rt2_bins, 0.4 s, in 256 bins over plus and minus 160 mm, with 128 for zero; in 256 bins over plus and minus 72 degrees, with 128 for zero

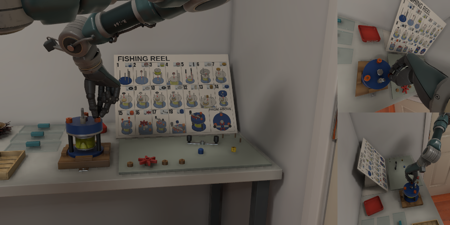R 490 -249 138, -4 9 -100, 84 -54 -8, 2, tips 14 38 125, 21 57 125, 4 54 124, -10 40 66, -21 39 59. Base. Camera -368 -321 361, 96 -14 -26, -14 -99 1

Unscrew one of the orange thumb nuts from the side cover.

0 126 128 129 128 122 192 221 128 128 127 128 128 128 127 131 128 128 128 128 128 128 128 128 128 128
